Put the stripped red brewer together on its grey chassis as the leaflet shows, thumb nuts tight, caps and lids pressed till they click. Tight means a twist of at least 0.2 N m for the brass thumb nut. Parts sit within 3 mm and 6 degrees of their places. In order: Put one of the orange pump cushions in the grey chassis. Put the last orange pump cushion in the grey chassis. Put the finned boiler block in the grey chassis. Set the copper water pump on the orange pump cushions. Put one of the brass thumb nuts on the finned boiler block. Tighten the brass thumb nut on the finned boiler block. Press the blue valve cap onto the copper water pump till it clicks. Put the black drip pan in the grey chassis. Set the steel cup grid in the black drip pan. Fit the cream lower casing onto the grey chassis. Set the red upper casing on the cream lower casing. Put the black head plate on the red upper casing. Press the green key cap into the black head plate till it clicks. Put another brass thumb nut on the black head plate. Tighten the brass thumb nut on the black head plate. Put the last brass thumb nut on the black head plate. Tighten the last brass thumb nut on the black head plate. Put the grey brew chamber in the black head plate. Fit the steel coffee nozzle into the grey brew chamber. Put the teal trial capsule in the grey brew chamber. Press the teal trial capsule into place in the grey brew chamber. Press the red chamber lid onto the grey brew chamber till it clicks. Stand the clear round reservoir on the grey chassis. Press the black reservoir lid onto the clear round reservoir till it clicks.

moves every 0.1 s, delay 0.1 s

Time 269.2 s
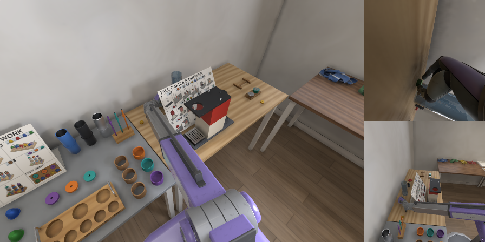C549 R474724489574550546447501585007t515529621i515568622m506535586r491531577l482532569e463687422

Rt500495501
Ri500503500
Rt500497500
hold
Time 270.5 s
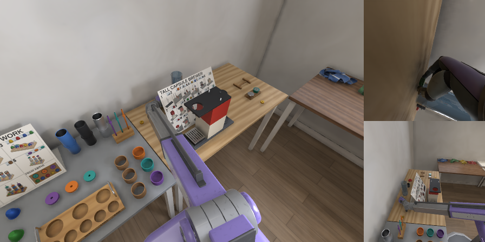C549 R475725489574550545447501585005t514532622i515568623m506536587r491531578l481533570e463687422

Rt501500500i500499500
Rt501504498i500495499m500500499r500500499l501500500
R501499499t502509496i501491498m500498496r500499496l501499497
Rt502512496i502488498l502499496
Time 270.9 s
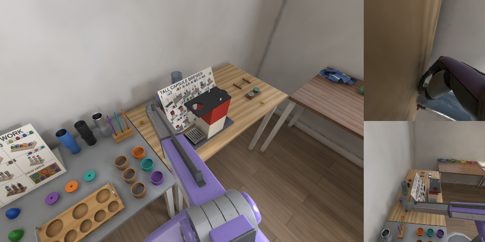C549 R475725490574550545447502585003t514533622i515566623m506536587r491531578l482533570e463687423

Rt501506498i501494499m500498496r500499496
Rt501504499i501496499m500498496r500499496l501499496
Rm500498496r500499496l501499496
Rm500499496r500499496
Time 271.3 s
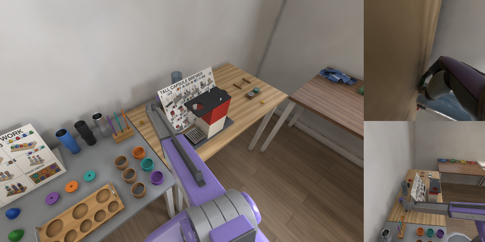C549 R475725489574550545447502585001t515534621i515566623m506534581r492530573l483531564e463687423

Rr500500496
hold
Rt500504499m500500498
hold
hold
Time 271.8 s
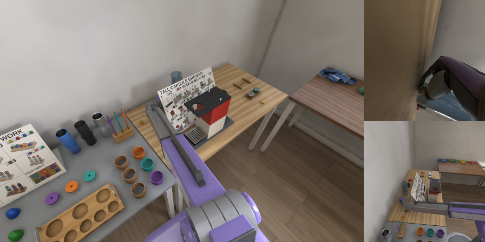C549 R475725489574550545447502585001t515534621i516566622m507533578r492529570l483531562e463687423

hold
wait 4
R501495499
R500492498
R497493494500498500500
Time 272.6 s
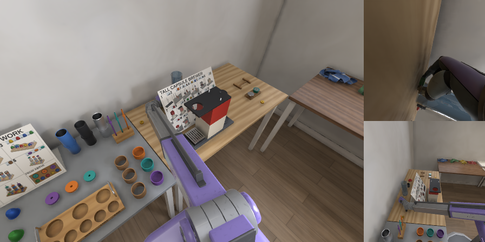C549 R475724489574550545447502585001t515533621i516566622m507533577r492529570l483531562e463686422

R492496489500496500500
R488498484501494500500
R486499480500492500500
R484499477500491500500
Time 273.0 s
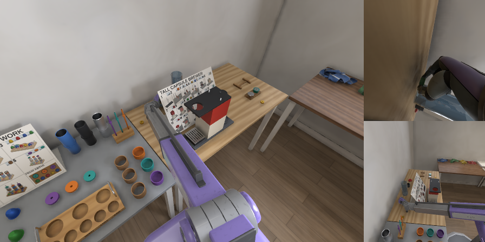C549 R470723484571550550441502581001t514533621i516566622m507533577r492529570l483531562e462685415

R481499474500490500500
R480499473500490500500
R481498474500490501500t501505499r500500498
R482498476500491501500t501504499i500496500m500500499r500500497
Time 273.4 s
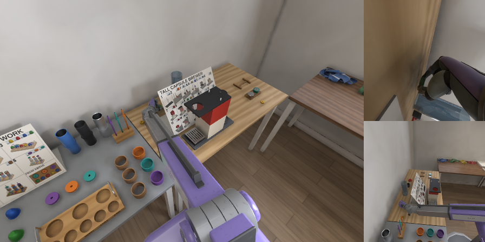C549 R463723475564550559432502573001t514533621i516566622m507533577r492529570l483531562e462685406

R484499478499492500500t501505499i500495500
R488500483499493500500t501506498i500493499m500500499l500501500
R491500486500494501500t501504499i501495499
R495501492
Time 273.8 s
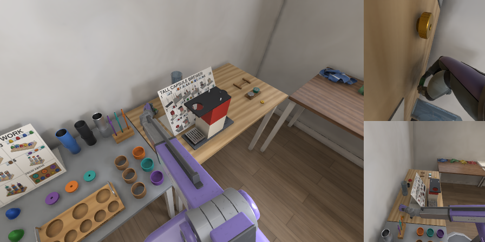C549 R456723467556550566423502564001t515533622i515565623m507533576r492529569l483531561e461684397

R499503497500499500500i500496499r500500499l501500501
R501504500m500500501
R501503500
hold
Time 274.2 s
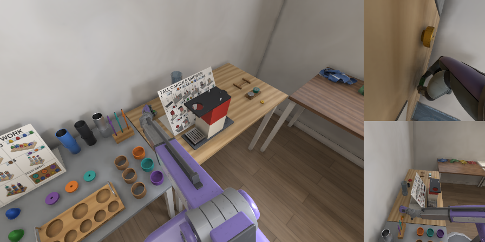C549 R454724465554550567421502561001t515533622i515565622m507533576r492529568l483531561e461685395

hold
hold
Rt500502499i500498500l500500501
Rt499500500i500499500r500500499l500501500
R501498500t500499500i500501500r500500501l501500500
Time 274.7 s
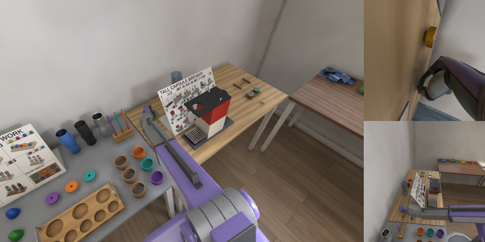C549 R454725465554551567421502562002t515533622i515566623m507533577r492529568l483531561e461685395

R501497500r500500501l501500500
R501497499t500499500i500501500r500500499
R500496498t500499500i500501500r500500499
R496492494t500495500i500505500r499500500l500500501
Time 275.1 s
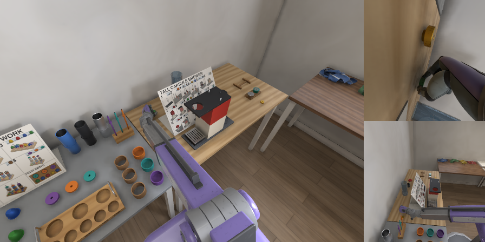C549 R454724465554551567421502562004t515531622i515567623m507533577r492529569l483531561e461685395

R492489489t500491500i500507500m500501503r499500503l500500502
R491487486i500506500m500502505r500500505
R491488487m500503505r500500505l500500505
R494492492i500501500m500501503r500502505l499501507
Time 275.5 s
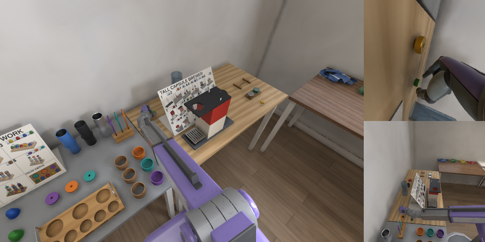C549 R451721461554551567421502562015t515524622i515573623m507534580r492529572l483531562e459681392

Ri500499500m500501503r499502504l499501507
Rm500500504l500501502
Rl500501502
hold
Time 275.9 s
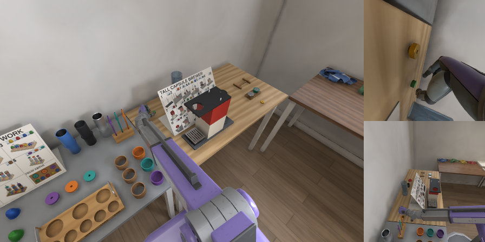C549 R449719459554551567421502562017t515522622i515573623m507536585r491531578l482532569e457680390

Rt500496501i500505500m499502505
Rt500487502i503515499m498513519
Rt500476501i506524497m498536533
Rt500474499i507524496m500556531
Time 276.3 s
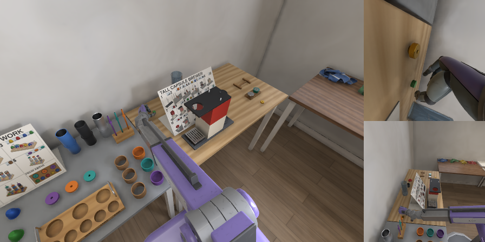C549 R449719459554551567421502562034t515514624i517583623m505544600r491531578l482532570e457680390

Rt500481498i506516496m501549516
Ri503507498m502534503
Rm501516499
hold
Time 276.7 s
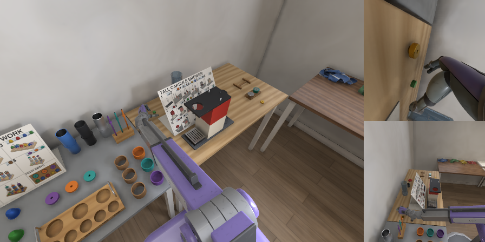C549 R449719459554551567421502562093t515491622i524603619m506601623r491531578l482532570e457680390

R501496499t500501500i500499501m500498500
R501480500498503502500t500505500i500495502m500493500
R501462502496506503500t500509500i500492502m500490500
R501449502495508505500t500510500i500491503m500490500
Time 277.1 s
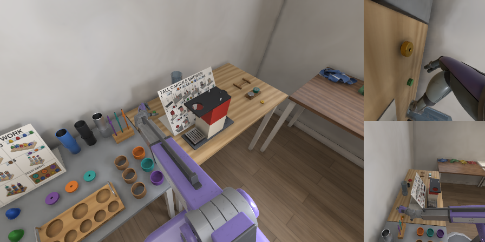C549 R450711460555554564424502565087t515496622i524598621m506598623r491531578l482532570e456672391

R502443503494510506500t500511500i500491502m500489500
R502442503494511507500t500511500i500492502m500489500
R502442504493512507500t500510500i500492501m500489500
R502448504493513508500t500508500i500491500m500495500
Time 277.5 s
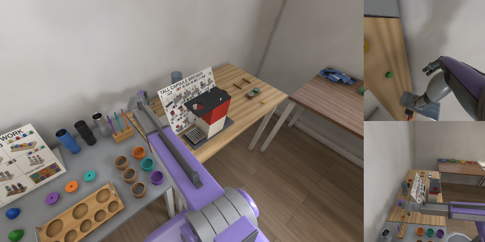C549 R450690460558563551433501574064t515508622i524589623m506585623r491531578l482532570e454654394

R502456505493514509500t500507500i500491500m500495500
R503469505493515510500t500506500i500497500
R504485505494516511500t500499500i500497500m500497500
R504498505495515511500t500499500
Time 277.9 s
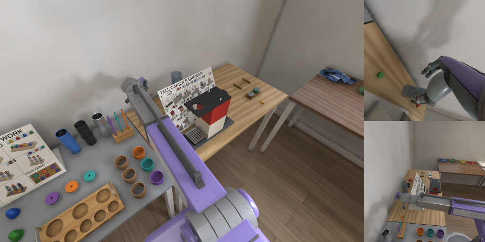C549 R451675462556577529452501588049t515516622i524580623m506579623r491531578l482532570e451632402

R503506505495515511500t500501500
R503512504495515512500t501507499i500498500m500496499r500500499l501500500
R504516504496515512500t500501500i500499500m501500500r501500500l500500501
R505520504497515512500t500502500i500498500m500499500r500500499
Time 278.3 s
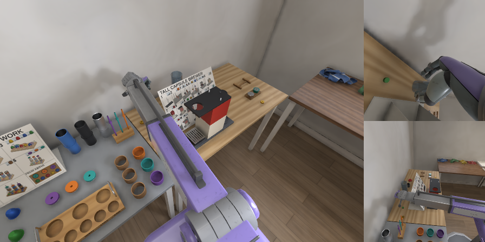C549 R452679463548587514470501595044t515518622i523578623m506576623r491532578l482532570e451631408

R505524503498515512500t500499500i500501500m500502500r500499500l500500501
R504526503499515513500i500501500m500501500r499500500
R504526503499515513500t500499500
R504526503499515513500
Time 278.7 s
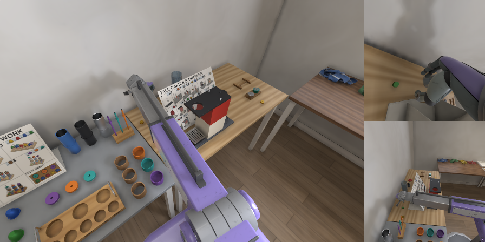C549 R453692465530595501495501600045t515518622i524578623m506578623r491531578l481532570e454640414

R505527503500515513500r500500499
R505527503501515513500
R505527502502515512500
R504525501503514512500
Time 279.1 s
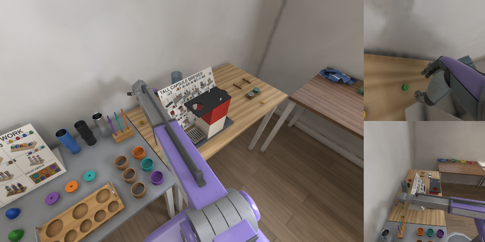C549 R454703466514599497515501599046t515517622i524578623m506578623r491532578l481532570e457647416

R504524501503512511500
R503523501502509507500
R502521500501505504500
R501511499
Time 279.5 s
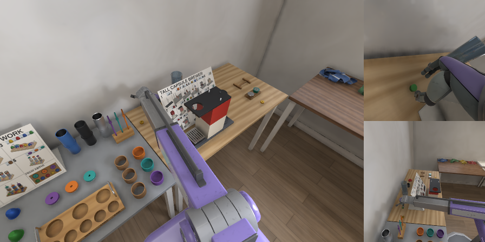C549 R454713467501600499530501595046t515517622i524578623m506578623r491532578l481532570e459657417

R501503499
hold
hold
R500508497t500503500i500496500m500496500
R500516495501499499500t500507500i500493500m500493500
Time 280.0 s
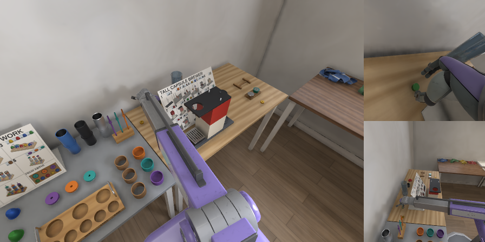C549 R454716466500600499531501595046t515517622i524578623m506578623r491532578l481532570e460659417

R500517496t500510500i500490500m500490500
R501513497t500511500i500490500m500490500
R501508499t500510500i500490499m500489500
R501504499500501501500t500509500m500495500
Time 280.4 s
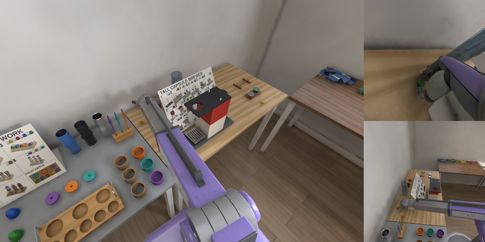C549 R454723465501600500530500595019t515530622i524565623m506564623r491532578l481532570e459666415

R501501499t500504500i500495499m500495500
R501500499500500500500t500505498i500498500m500496498
Rt502518492i498491498m499489495r501499496l501500497
Rt504530485i497485496m499484492l502499496
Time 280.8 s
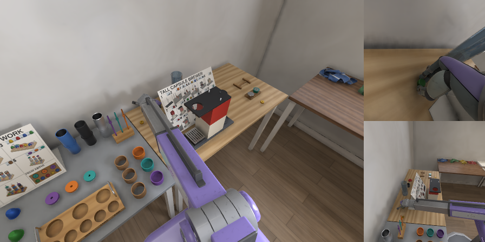C549 R454724465500600500531500595016t515532622i524562623m506562623r491532578l481532570e459667415

Rt504532483i497483495m499483492r500499496
Rt504532483i497482494m499481491r500499496l502500496
Rr500499496l502500496
Rt503530484i498482494m500482491r500499496l501500496
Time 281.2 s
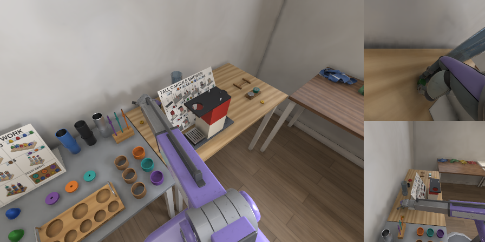C549 R454724465500600500530500595012t516534621i522562623m503560622r492530573l483531564e459667415

Rt503529485m503484492r500499496l501499496
Rt502528486m504487493r500499496l500499496
Rt501521491i497486496m502490495l500500498
R500501500t500508497i498495499m497495498r500500501l500501501
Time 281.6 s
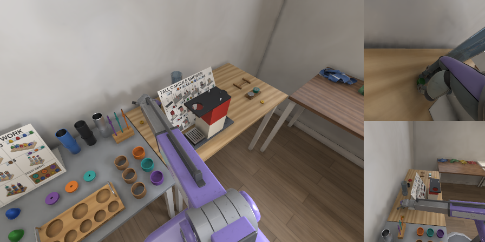C549 R454724465500600500530500595011t517535621i526563623m506559622r492529568l483530559e459667415

R500502500t499500500i499500500m496499500r500501503
R501503500i499500500r500501502l500500502
Rt500500499i499501500m499500500
Rm499501499l500500501
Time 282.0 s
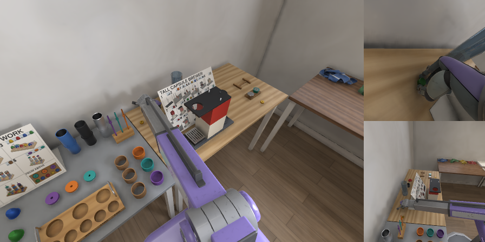C549 R454724465500600500530500595014t516533621i525565623m502559622r492530571l483531561e459667416

R501501499t500498499i500503499m499503499
R501498499t499493500i500507499m500509500r500500502l500500502
R501494500t499487501i499512499m501513501r500501503l500501506
R501487500t499487501i499512500m503513501
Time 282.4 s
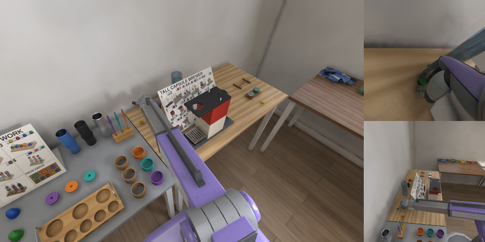C549 R454723465500600500530500595029t515526621i524572622m501568622r492530573l483531564e459667415

R501482499m504510501r499501503l499501506
R501480499t500496501i500502501r499501503
R501482499
R501489500m501501500r500500501l500501502
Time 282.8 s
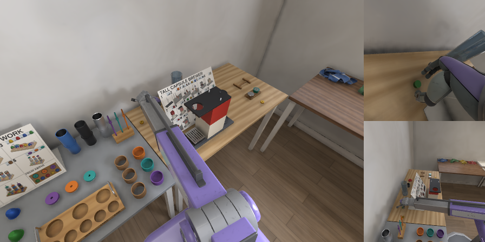C549 R454716465500600500530500595046t515517622i523579623m505577623r491532577l482532569e459660415

Ri500499500
hold
hold
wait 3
R500507499t500503500i500496500m500497500
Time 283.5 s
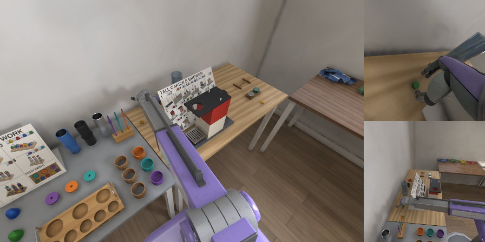C549 R454715465500600500530500595046t515517622i523578623m506578623r491531578l482532570e459660415

R499516500t500507500i500493500m500493500
R499517500t500510500i500490500m500491500
R500513500t500511500i500490500m500490500
R501509499t500511500i500489499m500489500
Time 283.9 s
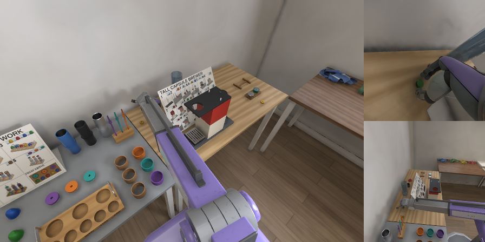C549 R453722465500600500531500595029t515525622i523569623m506570623r491531578l482532570e459664416

R501505500t500509500i500493499m500495500
Rt500504500i500495499m500495500
Rt501507497i500498500m500497499
Rt502520491i498491498m500490496r500499496l501499498
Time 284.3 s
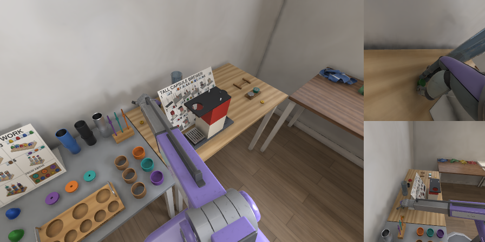C549 R453724466500600500530500595016t515531623i524562623m506563623r491531578l482532570e459667416

Rt504531484i497484495m499485492l501499496
Rt504532483i497482494m499483491r500499496l502499496
Rt504532483i497481494m499481491r500499496l502500496
R501499499r500499496l502500496
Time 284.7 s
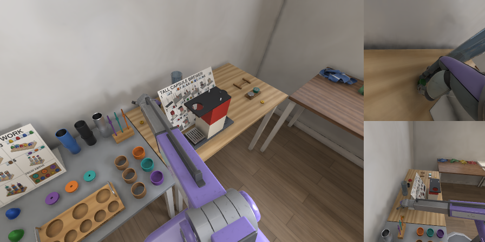C549 R453724466500600500530500595012t516534621i523561623m505562622r491530575l483531566e459667416

Rr500499496l501499496
Rt503528486i498483495m503485493r500499496l500499496
Rt500520492i499488497m504490496r500499496l500499496
R501497499t499518493i499490497m503491496r500499496
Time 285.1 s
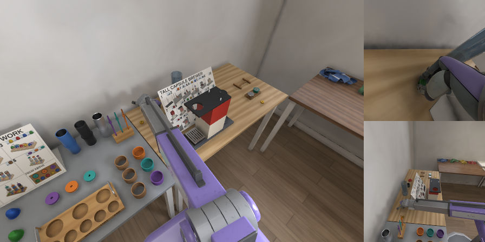C549 R453724465500600500530500595013t516533622i523560622m506561623r492529569l483530559e459667416

R501487499t499518493i499492498m500491496r500499496l500501498
R501474499t501516494i499495499m500492497r500500496
R503460499t503514495i499496499
R506452498r500500497
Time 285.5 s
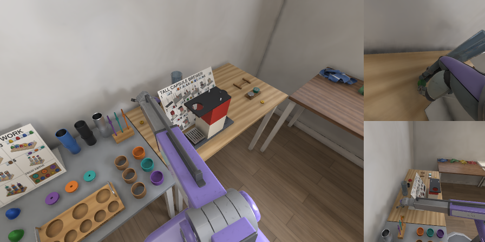C549 R454714465500600500531500595013t514533622i524560622m507563623r492528566l483531557e459658415

R507447498r500500497l501500500
R507444498t503516494i498494498m499490496
R508444497t503519493i498492498m499489495r500501498
R510444497500499500500t503522491i498489497m499487494
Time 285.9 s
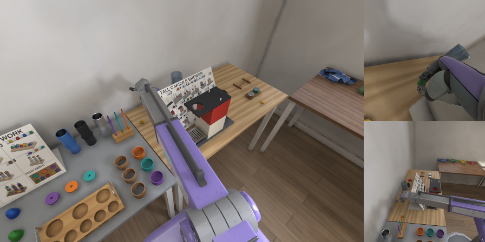C549 R457691464500600500531500595014t515533622i524561622m506562623r492528564l483531556e462638414

R514446496t504530486i497485496m499483492
R518447494
R524449492t504528487i498487496
R529452490500499500500t504527487i499488496m500486493
